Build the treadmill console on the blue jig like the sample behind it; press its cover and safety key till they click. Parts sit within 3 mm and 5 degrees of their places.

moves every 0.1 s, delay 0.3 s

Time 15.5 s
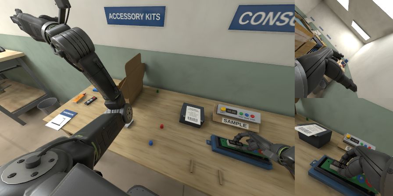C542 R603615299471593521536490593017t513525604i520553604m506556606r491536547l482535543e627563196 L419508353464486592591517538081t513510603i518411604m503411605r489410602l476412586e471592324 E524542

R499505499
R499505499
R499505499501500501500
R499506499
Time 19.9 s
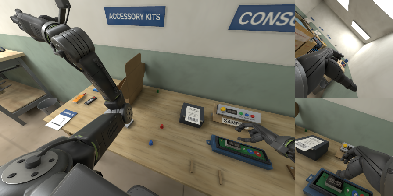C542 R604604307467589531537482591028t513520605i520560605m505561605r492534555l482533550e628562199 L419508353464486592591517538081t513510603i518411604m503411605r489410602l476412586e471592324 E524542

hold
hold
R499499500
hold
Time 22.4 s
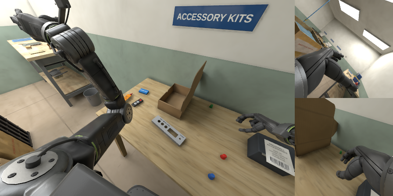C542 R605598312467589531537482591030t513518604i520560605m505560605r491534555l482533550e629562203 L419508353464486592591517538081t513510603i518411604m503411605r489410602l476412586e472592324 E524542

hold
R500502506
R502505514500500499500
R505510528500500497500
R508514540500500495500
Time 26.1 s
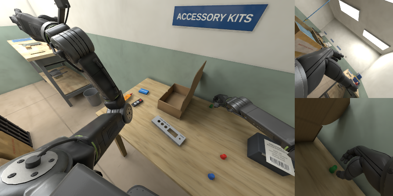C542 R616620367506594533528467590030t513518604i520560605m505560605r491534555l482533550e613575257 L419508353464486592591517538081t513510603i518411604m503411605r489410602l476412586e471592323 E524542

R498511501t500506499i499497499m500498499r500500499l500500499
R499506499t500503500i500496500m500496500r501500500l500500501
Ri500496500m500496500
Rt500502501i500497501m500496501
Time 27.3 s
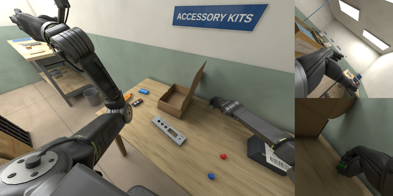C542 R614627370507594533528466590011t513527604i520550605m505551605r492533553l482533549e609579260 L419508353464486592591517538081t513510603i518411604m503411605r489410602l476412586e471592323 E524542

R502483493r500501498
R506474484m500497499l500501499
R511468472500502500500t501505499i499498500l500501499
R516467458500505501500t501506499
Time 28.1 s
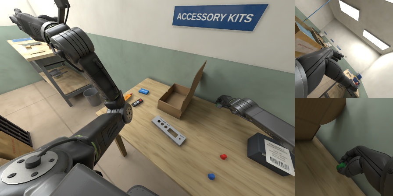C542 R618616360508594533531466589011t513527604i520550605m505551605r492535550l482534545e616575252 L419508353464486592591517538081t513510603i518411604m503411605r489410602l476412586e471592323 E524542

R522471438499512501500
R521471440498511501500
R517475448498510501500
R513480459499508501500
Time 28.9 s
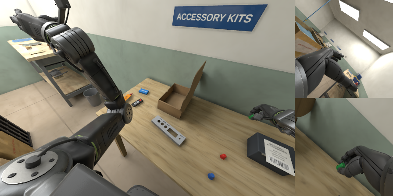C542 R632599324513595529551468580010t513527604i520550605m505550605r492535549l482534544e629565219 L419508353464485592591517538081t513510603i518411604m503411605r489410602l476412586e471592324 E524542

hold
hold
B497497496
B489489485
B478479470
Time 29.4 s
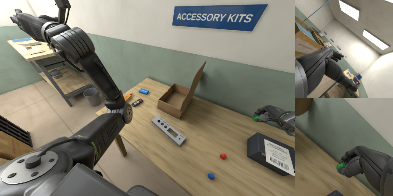C542 R633598322513595528552469579010t513527604i520550605m505550605r492535549l482534544e629564216 L419508353464486592591517538081t513510603i518411604m503411605r489410602l476412586e471592324 E524542

B468471456
B462465447
B460463445
B462465448
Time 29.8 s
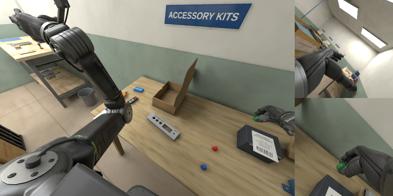C542 R633598321513595528552469580010t513527604i520550605m505550605r492535549l482534544e629564218 L419508352464486592591517538081t513510603i518411604m503411605r489410602l476412586e470592323 E524542

B468470456
B477479469
B489490484
hold
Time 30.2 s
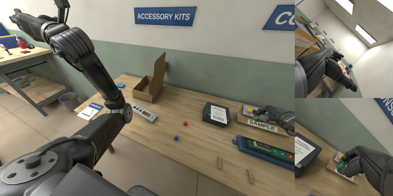C542 R632599322513595529552469579010t513527604i520550605m505550605r492535549l482534544e627564221 L419507353464485592591517538081t513510603i518411604m503411605r489410602l476412586e468592326 E524542

hold
hold
hold
hold
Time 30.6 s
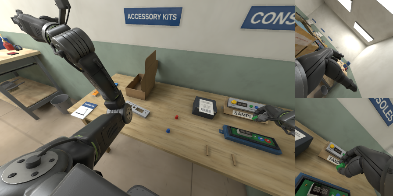C542 R632598323513595528552469579010t513527604i520550605m505550605r492535549l482534544e629564217 L418508354464486592591517538081t513510603i518411604m503411605r489410602l476412586e471593324 E524542

hold
R499499500
hold
hold
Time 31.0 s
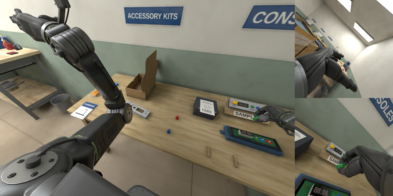C542 R633598322513595529552469579010t513527604i520550605m505550605r492535549l482534544e629564216 L419507353464485592591517538081t513510603i518411604m503411605r489410602l476412586e471592324 E524542

hold
hold
E489501
E463502
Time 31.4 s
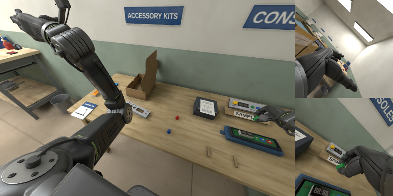C542 R633598322513595528552469579010t513527604i520550605m505550605r492535549l482534544e629564216 L419508353464486592591517538081t513510603i518411604m503411605r489410602l476412586e471592323 E524542

E430505
E398507
E378508
E372509
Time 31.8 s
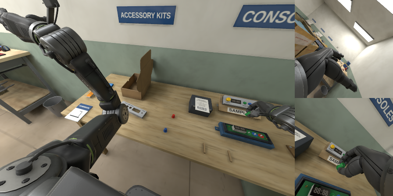C542 R625598333511595529546469584010t513527604i520550605m505550605r492535549l482534544e630564226 L409508346457486589587517545081t513510603i518411604m503411605r489410602l476412586e464592321 E519542

E383508
E408506
E444504
hold
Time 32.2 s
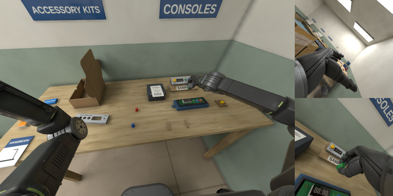C544 R559598380495595531499469595010t513527604i520550605m505550605r492535549l482534544e615563289 L365507286419486556554517582081t513510603i518411604m503411605r489410602l476412586e425592290 E490544

hold
hold
hold
hold
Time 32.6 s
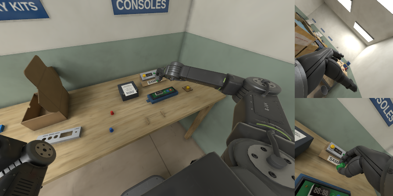C545 R520597389487595528475469592010t513527604i520550605m505550605r492535549l482534544e597563316 L355506250407486534532517593081t513510603i518411604m503411605r489410602l476412586e412591269 E475545

hold
R506503497500498499500
R513509495499495499500
R524517492499491498500
R531525489498487498500
R531530489498487497500
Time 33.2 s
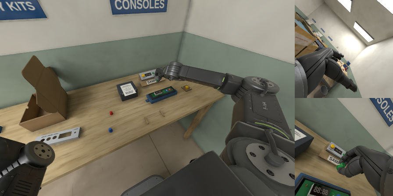C545 R520598389487595528474469591010t513527604i520550605m505550605r492535549l482534544e597563316 L355507249407486534531517593081t513510603i518411604m503411605r489410602l476412586e412591269 E475545

R526532491499489498500
R516527494499493498500
R508521496
R502513498
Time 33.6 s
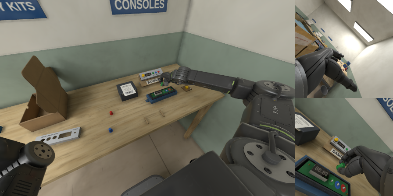C545 R529606386486596524461472588010t513527604i520550605m505550605r492535549l482534544e604563310 L355506249407485534531517593081t513510603i518411604m503411605r489410602l476412586e412591269 E475545

hold
hold
hold
hold
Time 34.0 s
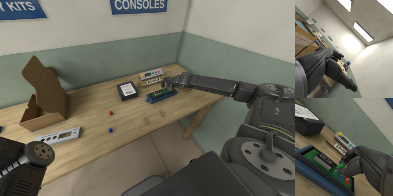C545 R533613385487596523457473586010t513527604i520550605m505550605r492535549l482534544e606563307 L355506249407486534531517593081t513510603i518411604m503411605r489410602l476412586e412591269 E475545

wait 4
Rt501507498r499500499
R499499499
hold
hold
hold
R500499498
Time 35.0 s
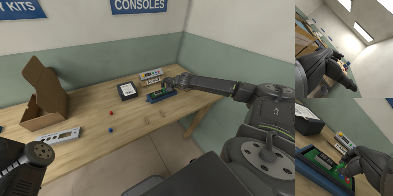C545 R532614385487596523457473586010t513527604i520550605m505550605r491535548l482534544e606564308 L355506249407486534531517593081t513510603i518411604m503411605r489410602l476412586e412591269 E475545

R500500498
R500502497
R500503497
R500504497
R500505498
R500505498
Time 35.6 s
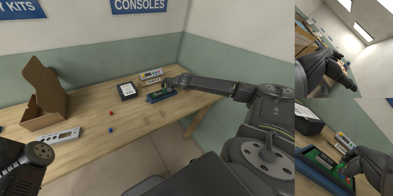C545 R532614385487596523457473586010t513527604i520550605m505550605r491535548l482534544e606564308 L355506249407486534531517593081t513510603i518411604m503411605r489410602l476412586e412591269 E475545

R500506499
R500505499
R500504499
hold
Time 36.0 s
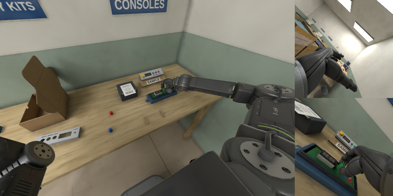C545 R532616384487596523457473586010t513527604i520550605m505550605r491535548l482534544e606564308 L355506249407486534531517593081t513510603i518411604m503411605r489410602l476412586e412591269 E475545

hold
hold
Rt501505499i499497499m500497499
Rt500502500i500499500m500499500
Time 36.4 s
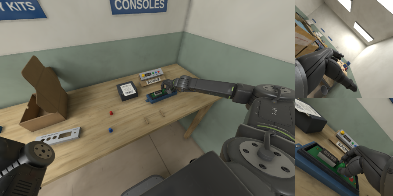C545 R532617384487596523457473586010t513527604i520550605m505550605r491535548l482534544e606565308 L355506249407486534531517593081t513510603i518411604m503411605r489410602l476412586e412591269 E475545

Rt500499500i500501500m500501500
Rt500499500i500501500m500501500
Rt500498500i500502500m500502500
Rt500498500i500503500m500503500
Rt500497500i500503500m500503500
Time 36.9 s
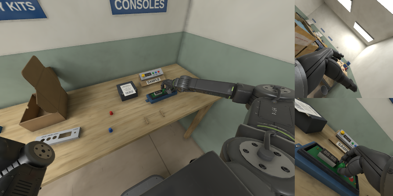C545 R532617384487596523457473586012t513526605i520551605m505551606r491535548l482534544e606565308 L355506249407486534531517593081t513510603i518411604m503411605r489410602l476412586e412591269 E475545

Rt500499500i500503500m500503500r500499502l500500501
Rr500499504l500500503
Rr500499503
Rl500500502
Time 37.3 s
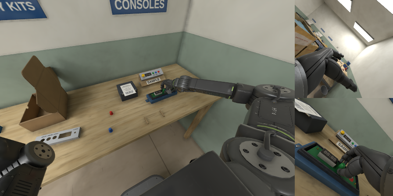C545 R532617384487596523457473586018t513523605i520554605m505554605r491535548l482534544e606565308 L355506249407486534531517593081t513510603i518411604m503411605r489410602l476412586e412591269 E475545

Rr500500502
Rl500500501
Rl501500501
R500498499r500500502l501500501
R499492498
R497485497500499500500l500500501
R490480491500497500500r500500501
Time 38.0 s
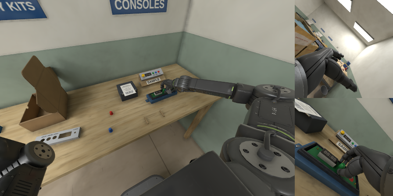C545 R532617384487596523457473586019t513523605i520555605m505556606r491534553l481534548e606565308 L355506249407486534531517593081t513510603i518411604m503411605r489410602l476412586e412591269 E475545

R482478483499493501500t500498500i500503500m500502500l500499501
R470484473499488501500t500495500i500506500m500505500
R460491464499484502500
R452500458499481502500l501500500
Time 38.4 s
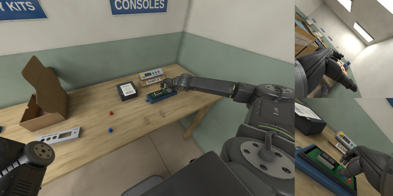C545 R531614384486596523456473586019t513523605i520555605m505556606r491534555l482534549e606564307 L355506249407486534531517593081t513510603i518411604m503411605r489410602l476412586e412591269 E475545

R449504456499480502500
R448506455498479503500
R448506454498478503500e483505516
R448506453498478503500
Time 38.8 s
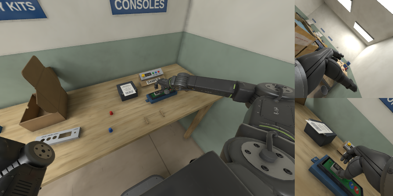C545 R520610374481596520443473578029t513519605i520561605m505561606r491534555l482533550e605564309 L355506249407486534531517593081t513510603i518411604m503411605r489410602l476412586e412591269 E475545

R448505453498478502500
R448505453498478502500
R448504454498478502500
R448504453497478501500
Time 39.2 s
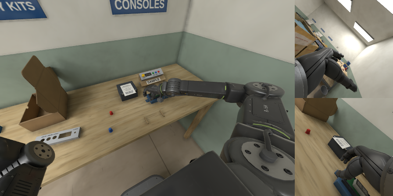C545 R502612359475596513427473562030t513519605i520561605m505561606r491534555l482533550e600566313 L355506249407486534531517593081t513510603i518411604m503411605r489410602l476412586e412591269 E475545

R448504453497479501500
R448504453497479501500
R448504454498479501500e454504522
R450504455498479501500e452502520
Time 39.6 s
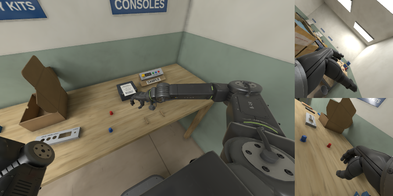C545 R485614343471596503414473543030t513519605i520561605m505561606r491534555l482533550e591569320 L355506249407486534531517593081t513510603i518411604m503411605r489410602l476412586e412591269 E475545

R453504457498480501500
R462503464498484501500
R471503473498488501500
R483501483499492501500
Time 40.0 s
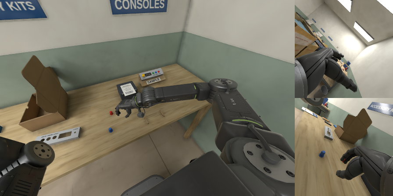C545 R467616328471596494406473522030t513519605i520561605m505561606r491534555l482533550e576571328 L355506249407486534531517593081t513510603i518411604m503411605r489410602l476412586e412591269 E475545

R491500491
hold
hold
hold
